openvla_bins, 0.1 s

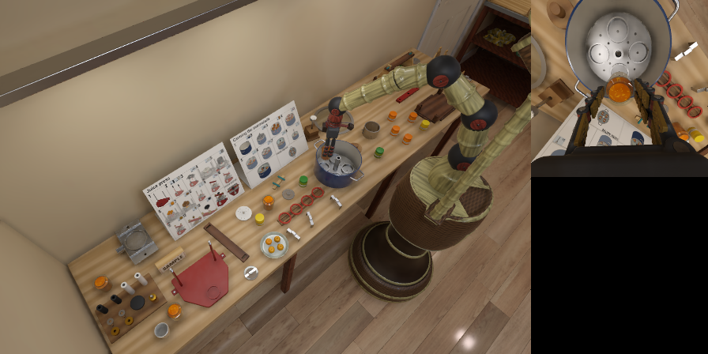R 310 -144 1636, -1 58 82, -9 81 -57, 62. Base. Camera 1435, 0 -57 -82

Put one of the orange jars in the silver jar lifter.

128 137 140 128 128 128 101 128 128 128
